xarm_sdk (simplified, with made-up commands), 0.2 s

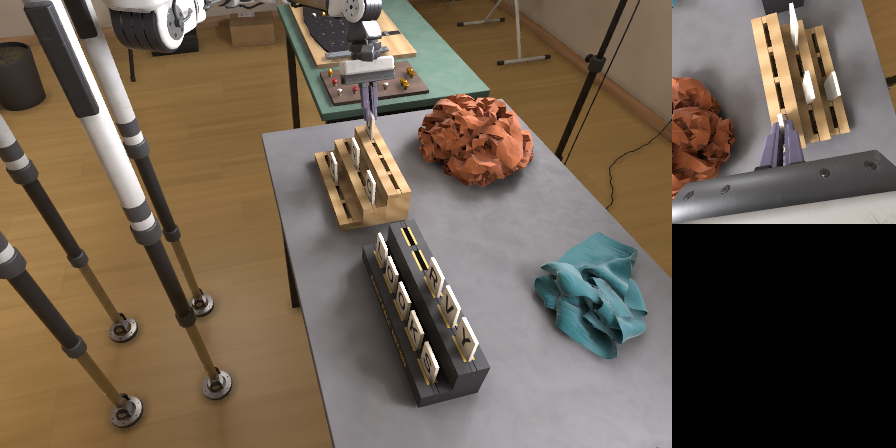R 649 -115 131, -5 -43 -90, -99 11 1, 5. Base. Camera 270 -933 710, 24 65 -72, 94 -34 0
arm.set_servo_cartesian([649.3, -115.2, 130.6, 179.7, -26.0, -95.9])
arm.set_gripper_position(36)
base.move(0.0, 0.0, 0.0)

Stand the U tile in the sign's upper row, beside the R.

arm.set_servo_cartesian([648.5, -120.1, 159.6, 179.7, -25.9, -95.9])
arm.set_gripper_position(0)
base.move(-0.2, -0.1, 0.0)
